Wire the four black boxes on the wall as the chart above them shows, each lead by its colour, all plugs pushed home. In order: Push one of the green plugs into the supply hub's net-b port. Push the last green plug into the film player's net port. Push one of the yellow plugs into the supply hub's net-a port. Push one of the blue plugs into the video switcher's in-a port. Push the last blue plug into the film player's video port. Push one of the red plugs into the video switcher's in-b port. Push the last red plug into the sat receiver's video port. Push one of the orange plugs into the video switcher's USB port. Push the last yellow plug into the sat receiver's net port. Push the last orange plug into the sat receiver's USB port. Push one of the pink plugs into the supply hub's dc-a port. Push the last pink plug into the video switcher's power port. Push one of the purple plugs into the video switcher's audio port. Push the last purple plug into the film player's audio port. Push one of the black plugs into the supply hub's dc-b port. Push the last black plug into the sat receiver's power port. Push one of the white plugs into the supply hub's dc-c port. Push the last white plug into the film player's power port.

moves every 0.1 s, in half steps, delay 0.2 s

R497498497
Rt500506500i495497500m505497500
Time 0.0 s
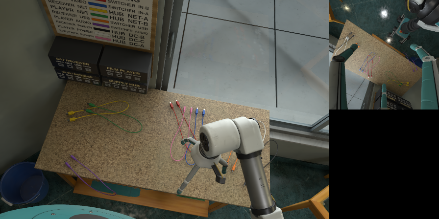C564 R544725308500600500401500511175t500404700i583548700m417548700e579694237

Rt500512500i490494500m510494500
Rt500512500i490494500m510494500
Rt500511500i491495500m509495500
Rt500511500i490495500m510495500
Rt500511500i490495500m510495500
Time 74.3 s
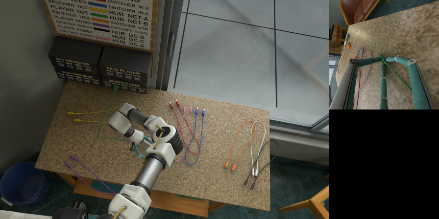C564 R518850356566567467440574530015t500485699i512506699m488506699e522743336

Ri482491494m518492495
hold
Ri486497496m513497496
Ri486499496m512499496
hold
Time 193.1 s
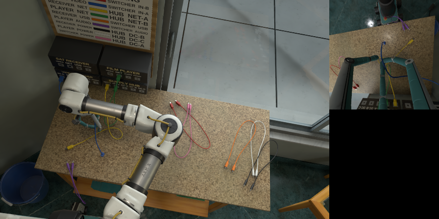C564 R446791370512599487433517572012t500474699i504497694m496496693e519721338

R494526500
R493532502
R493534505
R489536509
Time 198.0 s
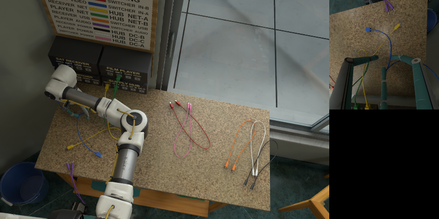C564 R427812394512599488433517572040t500473699i523513700m477513700e491733347

R505444462
R503458470
R501474482
hold
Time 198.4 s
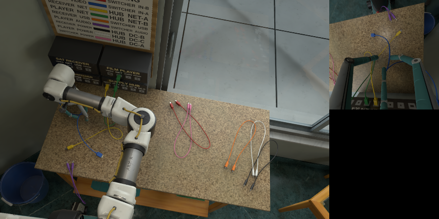C564 R429802387512599488433517572040t500473699i523513700m477513700e497727346

hold
hold
hold
hold
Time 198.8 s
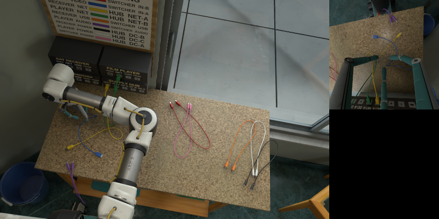C564 R429799385512599488433517572040t500473699i523513700m477513700e499726346

hold
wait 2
R498504487497496494500t500505500i495497500m505497500
R499512475492492490500t500511500i490494500m510494500
R498524455486486482500t500505499i494496498m507496498e471484508
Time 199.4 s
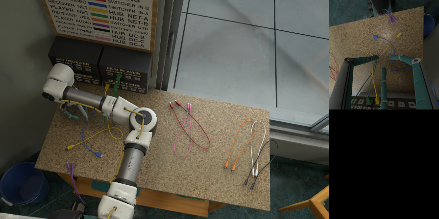C564 R429799385512599487433517572040t500473699i523513700m477513700e498726346

R500532441483480477500t500517494i478487491m522487491e460476512
R501540431480476471500t500503500i498499500m502499500e447470514
R501550425479474470500t500508498i490494497m510495497e437468513
R502564423477474469500t500518493i478488489m523488489e427482512
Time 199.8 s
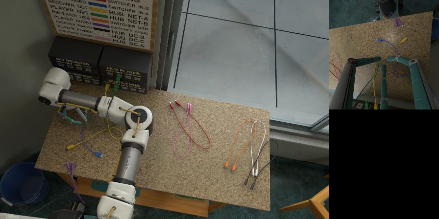C564 R430803379522596482430528566015t500484698i511506697m489506697e494724347

R502576423477474469500t500499501i500500501m500500501e418506510
R502590421477476469500t500492504i509506504m491506504e414524505
R502596426477476471500t500492504e412542501
R503596435480480474500m494504502e423556495
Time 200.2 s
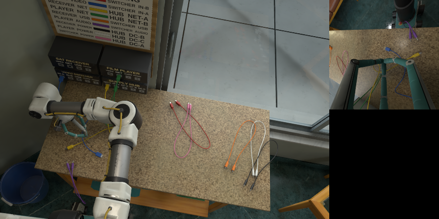C564 R432813365543587476428549549000t500493696i504501695m496502695e482721349

R502590448485482481500e437566492
R501572466491488486500
R499554480
R500530492
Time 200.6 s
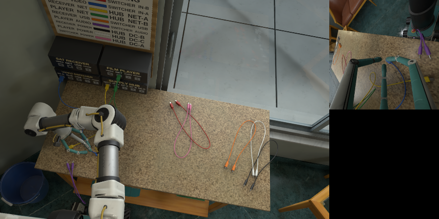C564 R434829354559575472432566533017t500485699i513507699m487507699e467730348

hold
hold
hold
hold
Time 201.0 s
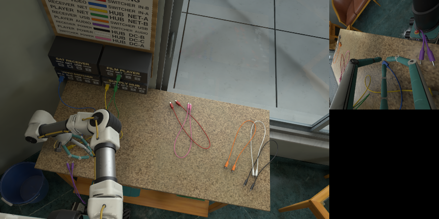C564 R435837351563573472433568530017t500485700i513507699m487507699e464735347

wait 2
R500504503499500499500
R502512510498500496500
R506524517497500494500
R510532522497500492500
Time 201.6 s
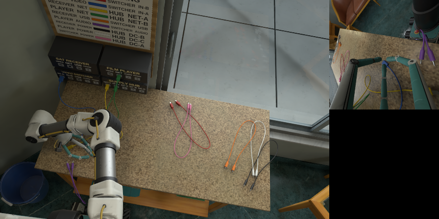C564 R435837352563573472433569529017t500485700i513507699m487507699e464735347

R513536525495500490500
R511536524495500490500
R509534517
R508530510
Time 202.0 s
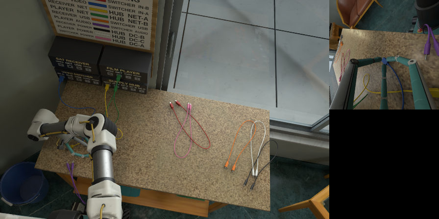C564 R437843356566569470437573528017t500485700i513507699m487507699e460741346

R507524504501498499500
R504522498
R501516496501500499500
R500512497
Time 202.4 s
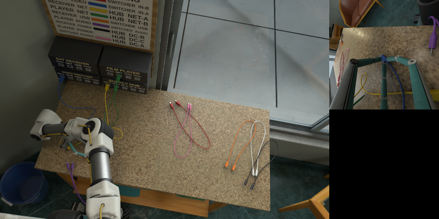C564 R439848358568567469439574527017t500485700i513507699m487507699e457746343

hold
hold
R500500497
Ri499502501
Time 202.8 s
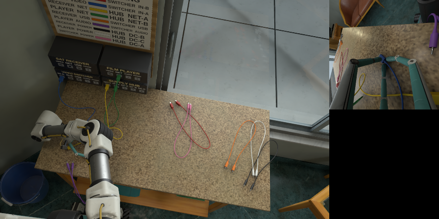C564 R439850358568567469439574527016t500485700i513506699m488506699e456748343

Rm499502501
Rt500502500i486494497m513494497
Ri482492495m517492495
hold
Ri489498497m512498497
Ri490500497m511500497
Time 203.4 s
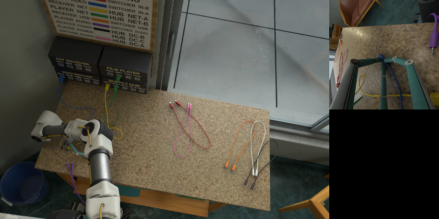C564 R439850358568567470439574527005t500487699i507501698m493501698e456748343

hold
Ri489499497
hold
hold
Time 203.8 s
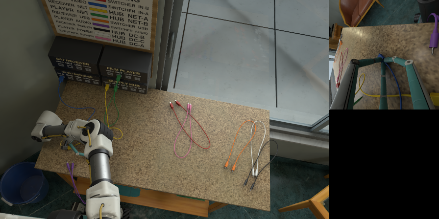C564 R439850357568567470439574527005t500487700i507501699m493501699e456748343

hold
Ri510506500m493504500
Ri511506499m490506500
Ri510505498m488507500
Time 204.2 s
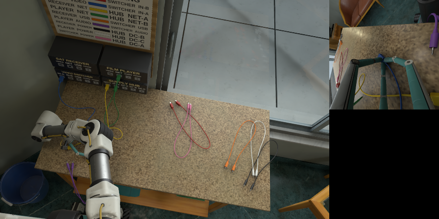C564 R439850357568567470439574527005t500487700i507502699m493502699e456748343

Ri505503500m496502500
Ri500502502m503499501
Ri496499502m509497502
Ri492498503m511497502
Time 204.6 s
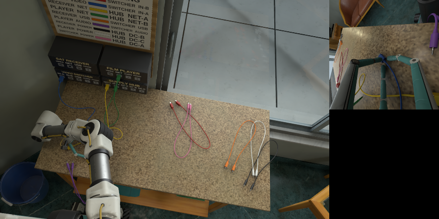C564 R439850358568567470439574527020t500487700i517507697m484506698e456748343

Ri489498502m504498500
Ri490498502m499500499
Ri494500500m496501499
Ri499503498m495502498
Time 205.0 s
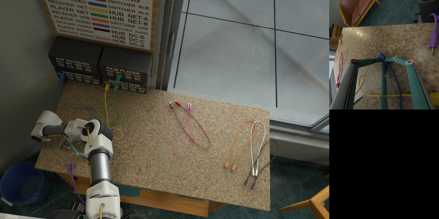C564 R439850357568567469439574527008t500487700i509503701m492503700e456748343

Ri508507498m496503498
Ri509505498m497502498
Ri510503497m501500500
Ri512502498m503499501
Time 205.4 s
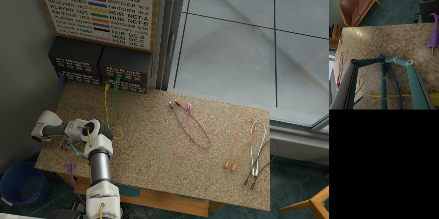C564 R439850358568567470439574527012t500487700i508505698m486506698e456748343

R500500497i510501500
R503500497i501499502m502499501
R503500497i492498503
Ri488500503
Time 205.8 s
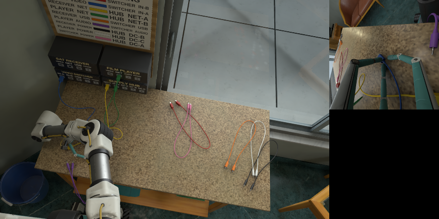C564 R439850357568567470439574527019t500487700i521507696m488505698e456748343

R500500497i486503503
Ri486504502
Ri491506501m499500501
Ri498508500
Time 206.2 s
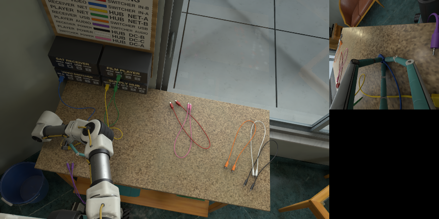C564 R440850357568567470439574527009t500487700i508503700m489504699e456748343

Ri506510498m501501500
Ri507508498m503501499
Ri507507498m509500500
Ri505504502m514499500
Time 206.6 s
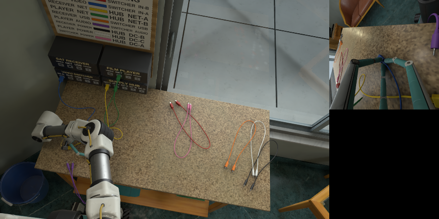C564 R440850357568567469439574527009t500487700i506505698m488504699e456748343

Ri502500504m513501501
Ri492494502m514500500
Ri491494502m511501498
Ri490496502m509502496
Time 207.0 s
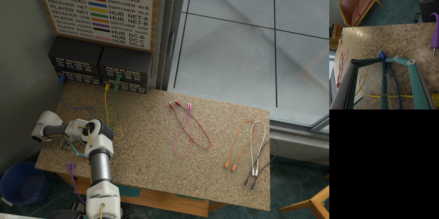C564 R440850357568567470439574527007t500487700i510505699m496503701e456748343

Ri487497500m502507497
Ri483499497m496510498
Ri482501494m494511498
Ri488506495m497511497
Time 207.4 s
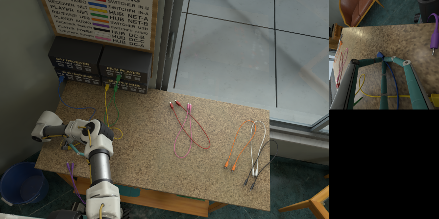C564 R440850357568567469439574527005t500487700i507501703m494503701e456748343

Ri497508496m503510497
Ri504508498m510507499
Ri508506498m515505502
Ri509503499m514504502
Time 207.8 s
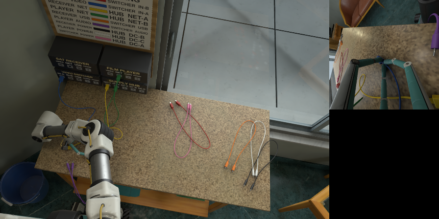C564 R440850357568567469439575527009t500487700i502505699m488507697e456748343

Ri508499501m513501502
Ri501496503m511498502
Ri492493502m505497502
Ri490496502m498497500
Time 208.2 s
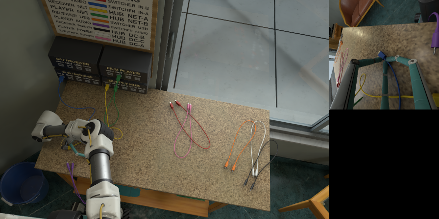C564 R440850358568567470439574528009t500487700i514506698m500505700e456748343

Rt500501500i496503499m487504498
Rt500498500i501507497m485508496
Ri504509498m487509497
R499498499i505508499m489508498
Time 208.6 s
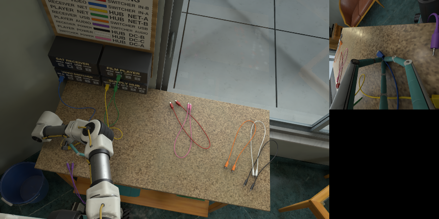C564 R440851357568567469439574527006t500487700i509502700m493502700e456748343

Ri504507501m492507501
R499498499i504507501
R499494499i504506502m497505503
R497488500i504506502e496488504
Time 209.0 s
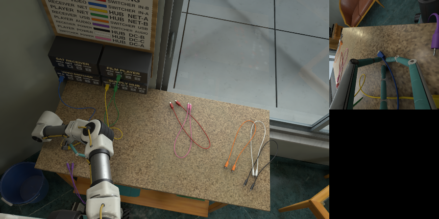C564 R440850357568567470439574527017t500485700i511506697m484507696e457748343

R494480500i504505503m499504503
R486470503500498500500
R478462507i500498501m503498501
R466460510i498496500m505496500
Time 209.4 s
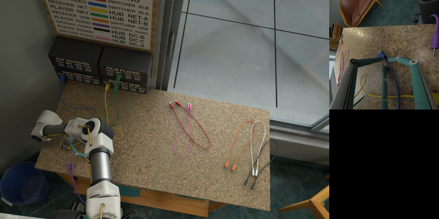C564 R440848357568567470439574527025t500485700i515512700m482512700e457746343

R461462513i497496499
R464468513i498497499m503497499
R471476511
R482486505
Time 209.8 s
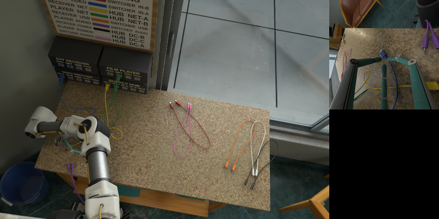C564 R434842360568567470439574527018t500485700i514509700m487508700e454743344

hold
hold
hold
hold
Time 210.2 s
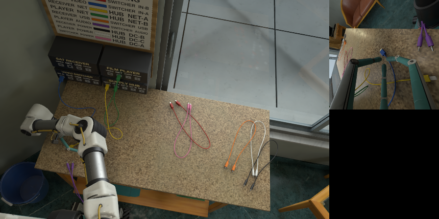C564 R431840361568567470439574527017t500485700i513507699m487507699e450743343

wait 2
R507502495499504501500
R515506492500506500500
R528512487500512500500
R537518483500514500500
R542522481500518500500e541506505
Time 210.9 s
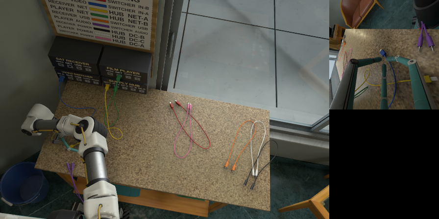C564 R432840360567567469439574528017t500485700i513507699m487507699e451743343

R542524481500516500500
R533524484500512500500
R525524487500508500500
R514522491
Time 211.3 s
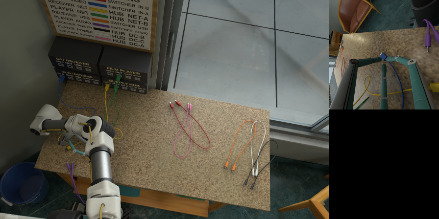C564 R439844357564567463442574533017t500485700i513507699m487507699e458744344

R507522493
R503516494500502500500
R501512496
hold
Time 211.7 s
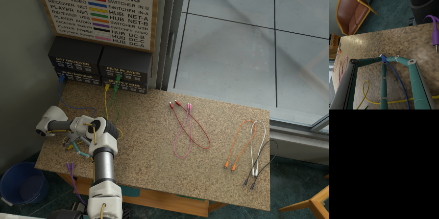C564 R442848356563567460443574535017t500485700i513507699m487507699e461747344

hold
Rm499502501
Ri500502501
hold
Rt500502500i486494497m513494497
Ri482492495m518492495
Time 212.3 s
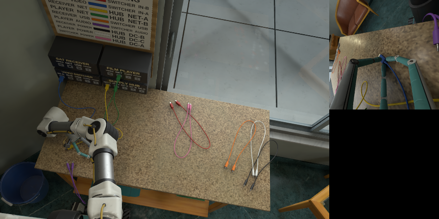C564 R442850355562567460443574536016t500485700i513506699m488506699e461748344

hold
Ri488498496m512498497
R499498499i488500497m511500497
hold
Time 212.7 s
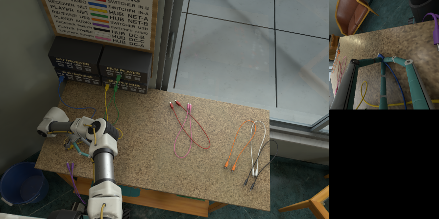C564 R443850355562567460443574536005t500487700i507500698m493501698e461748344

hold
hold
hold
hold
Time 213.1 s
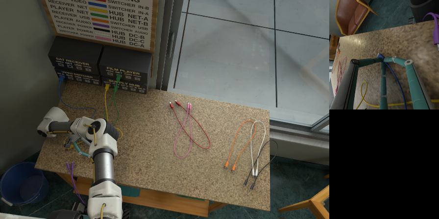C564 R443850355562567460443574536005t500487700i507501699m493502699e461748344

R499494499
R497488500
R494476500
R493464502
R489454503
R487448505e496466510
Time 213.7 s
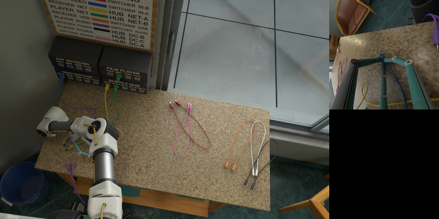C564 R442849355562567460443574536005t500487700i507502699m493502699e461747344

R487452505
R490462505
R492478500
hold
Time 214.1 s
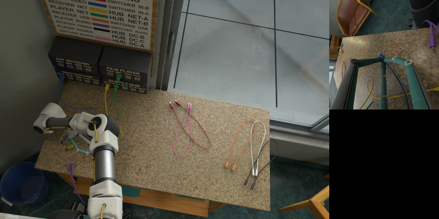C564 R441841357562567460443574536005t500487700i507502699m493502699e462741346

hold
R499498499
hold
hold
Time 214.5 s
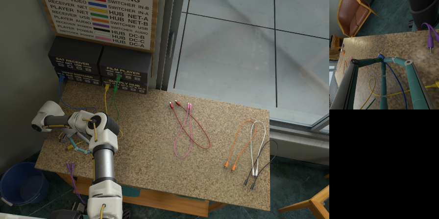C564 R440838357562567460443574536005t500487700i507502699m493502699e462740346

hold
R500480500500494503500
R502458504500486506500
R502426510502476510500
R503402514502470513500e543412515
R506384517502464515500e539378514
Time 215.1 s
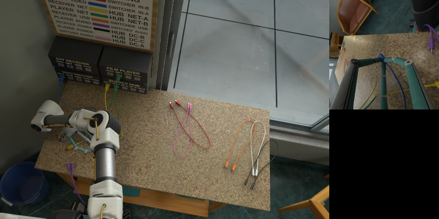C564 R440834358563568463440573533005t500487700i507502699m493502699e464737347

R506376517502462518500e541368508
R508372518502460518500e547376499
R508372518502460518500e556392492
R509372519501460517500e560400484
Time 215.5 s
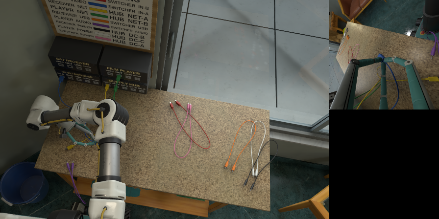C564 R442815362562576478427565519005t500487700i507502699m493502699e471718349

R509372519501460517500e554390476
R508372518501460517500e551384468
R508372518502460518500e556394462
R508372518502460518500e565412459
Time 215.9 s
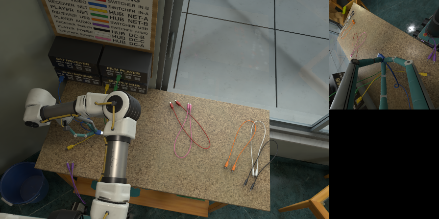C564 R443793367556582494417556500005t500487700i507502699m493502699e482699347

R509376519504460517500
R511390521503460514500
R509412519505460510500
R507448520507460501500
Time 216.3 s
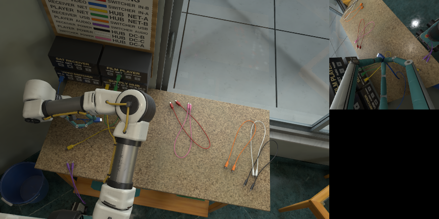C564 R444772372546588509414547480005t500487700i507502699m493502699e493681340

R507480520511458497500
R505508518514458491500
R507520520515458489500
R505526518515460489500e521510498
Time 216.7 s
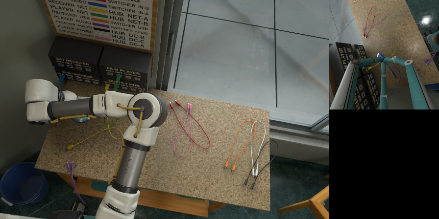C564 R446763377540588524421547461005t500487700i507502699m493502699e501676336

R506528517515460489500e522510496
R508528518517460491500e528516496
R508528518518458489500e535532500
R508528518518458489500e541538499
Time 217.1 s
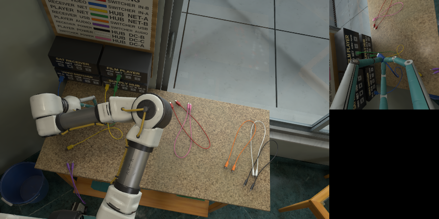C564 R447768381538583542435556448005t500487700i507502699m493502699e504678335

R508528518516458488500
R509528519515460489500
R509528519515460489500
R509528519517460491500
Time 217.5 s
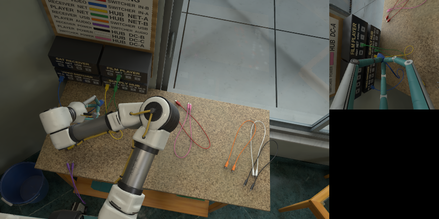C564 R449773386530575558454565440005t500487700i507502699m493502699e510683335

R511528521517460491500
R511526526514464491500e554544485
R512520538512470492500e557560485
R512514552508478494500e554560485
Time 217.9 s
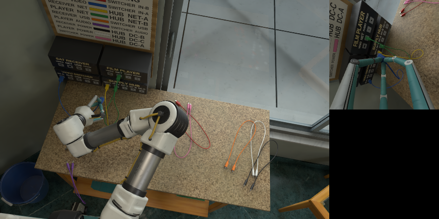C564 R450777391519568571473573437005t500487700i507502699m493502699e517688334

R513506566e538544488
R513500574504494498500e521520492
R512498573e508508497
R510496560e508504497
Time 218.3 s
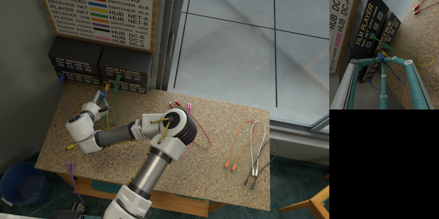C564 R452780401512564576483576438005t500487700i507502699m493502699e525697332

R506496544
R503496524
R499498510
hold
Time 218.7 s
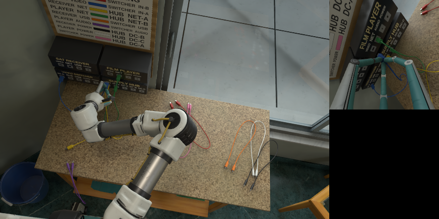C564 R454780412512564576483577438005t500487700i507502699m493502699e525698332

hold
hold
hold
hold
